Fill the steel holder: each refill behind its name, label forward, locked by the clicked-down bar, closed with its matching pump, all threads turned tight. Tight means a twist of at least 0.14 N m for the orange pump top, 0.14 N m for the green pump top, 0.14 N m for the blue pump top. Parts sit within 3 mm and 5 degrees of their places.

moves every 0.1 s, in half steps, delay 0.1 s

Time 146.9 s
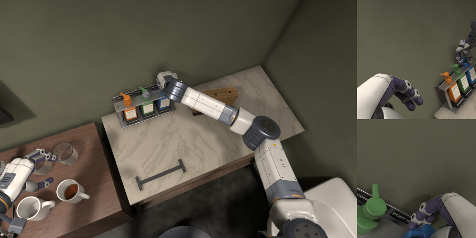C563 R503721396498599511478489597024t507526623i525563625m507568626r490541557l478542551e585683329 L422676298533588534495537407043t515482625i524424626m506424626r490460566l479461560e400656179

Rt518524492m499484493r500501499
hold
Rt516524493
Rt509511498i499496499m499492497
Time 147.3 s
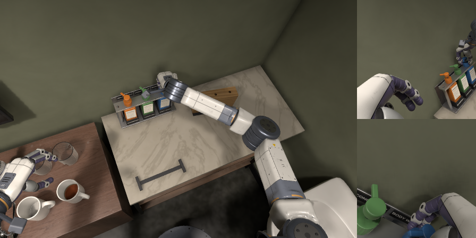C563 R503721396498599511478489597024t507526623i525563625m507568626r490542556l478542551e584683329 L422676298533588534495537407043t515482625i524424626m506424626r490460566l479461560e400656179

Rt500499500i500501500m500500501
Rt500498500i500503500m500502500
Rt500496500i500505500m500504500
R500500500t503491500i500511500m500509499r500498502l500499502
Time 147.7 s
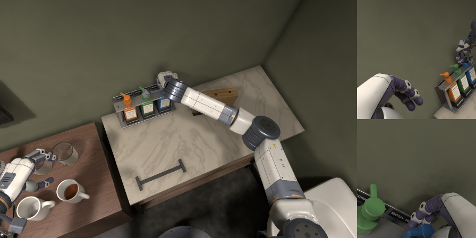C563 R503721396498599511479489597029t506524623i525565625m507570626r490542556l478542551e584683329 L422676298533588534495537407043t515482625i524424626m506424626r490460566l479461560e400656179

Rt506492501i500512500m500507499r500499504l500499503
Rt507496501i499508500m499504499l501498506
Ri499502500r500499507l500499504
Rm500499500r500499505l500500503
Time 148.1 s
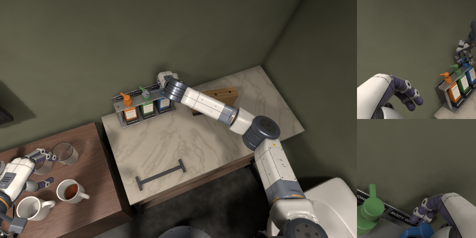C563 R503721396498599511479489597045t513517624i525577625m506577625r490541560l478540555e584683329 L423676298533588534495537407043t515482625i524424626m506424626r490460566l479461560e400656179

Rt502501500m500499500r500500504l500500502
Rr500500502
Rr500500502
Rl500500501
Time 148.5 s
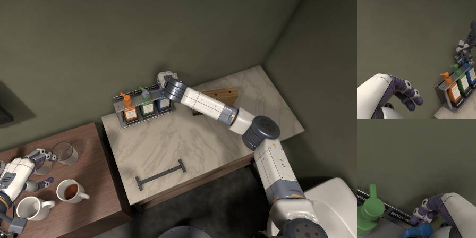C563 R503721396498599511479489597043t515518624i524576625m506576625r490540565l478540558e584683329 L423676298533588534495537407043t515482625i524424626m506424626r490460566l479461560e400656179

R500498500
R500488500
R500472500l501499501e500482506
R500450500e502470509
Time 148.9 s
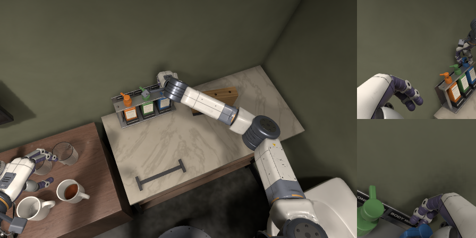C563 R503719396498599511479489597043t515518624i524576625m506576625r490540566l478540559e584682330 L423676298533588534495537407043t515482625i524424626m506424626r490460566l479461560e400656179

R506434493502498501500
R525432466512490503500
R547440433522480509500
R565450407530472513500
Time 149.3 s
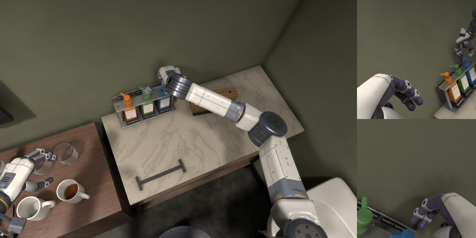C563 R505707392496599516475484596043t515518624i524576625m506576625r490540566l479539559e588677331 L422676298533588534495537407043t515482625i524424626m506424626r490460566l479461560e400656179

R572456398531468513500
R569464399531468513500e641500454
R560468411528470512500
R542478435521478508500
